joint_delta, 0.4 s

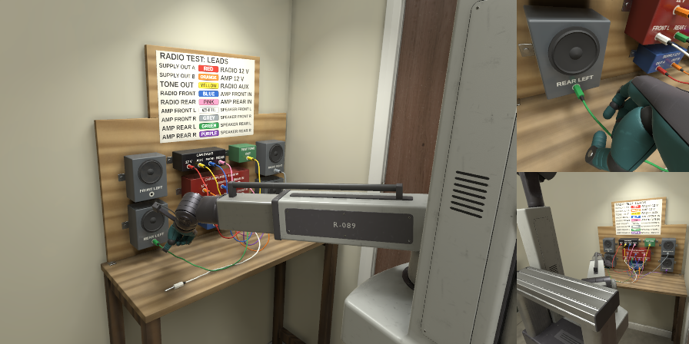R joints -36 83 131 -34 -52 95, 693 379 936, 26 39 -88, 81 -59 -2, 6, tips 17 30 104, 18 65 105, 7 36 86, -8 32 78, -18 32 70. Torso joints 679. Base. Camera -273 644 1419, 83 -50 -24, -51 -86 2

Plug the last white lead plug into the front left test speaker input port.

R533491465652595254501t500500500i500500500m500500500r500500499l500500501
